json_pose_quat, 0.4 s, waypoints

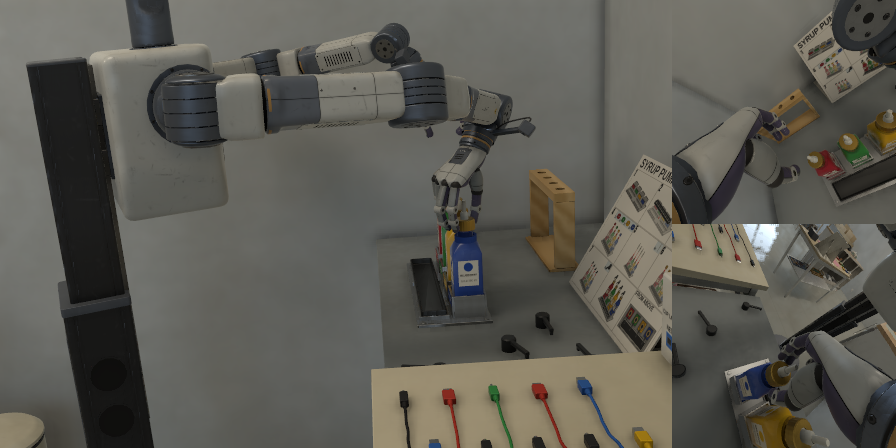R 563 -113 190, -1 2 -100, -94 -34 0, 47, tips 15 16 124, 24 78 126, 6 78 125, -10 41 66, -22 39 60. L 667 135 323, 0 0 -100, -92 39 0, 49, tips 16 -15 124, 24 -79 125, 6 -79 126, -10 -41 66, -21 -39 60. Base. Camera -142 -1372 587, 32 91 -26, 93 -36 -9
{"right": {"position": [0.563, -0.113, 0.190], "rotation": [0.006, -0.817, 0.576, 0.008], "gripper": 0.047, "thumb": [0.015, 0.016, 0.124], "index": [0.024, 0.078, 0.126], "middle": [0.006, 0.078, 0.125], "ring": [-0.010, 0.041, 0.066], "little": [-0.022, 0.039, 0.060]}, "left": {"position": [0.667, 0.135, 0.323], "rotation": [0.000, -0.554, 0.832, -0.002], "gripper": 0.049, "thumb": [0.016, -0.015, 0.124], "index": [0.024, -0.079, 0.125], "middle": [0.006, -0.079, 0.126], "ring": [-0.010, -0.041, 0.066], "little": [-0.021, -0.039, 0.060]}, "base": [0.000, 0.000, 0.000]}

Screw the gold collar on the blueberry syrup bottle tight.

{"right": {"position": [0.564, -0.115, 0.190], "rotation": [0.003, -0.869, 0.495, 0.000], "little": [-0.021, 0.039, 0.059]}, "left": {"position": [0.667, 0.134, 0.323], "thumb": [0.015, -0.015, 0.124], "middle": [0.006, -0.079, 0.125]}}
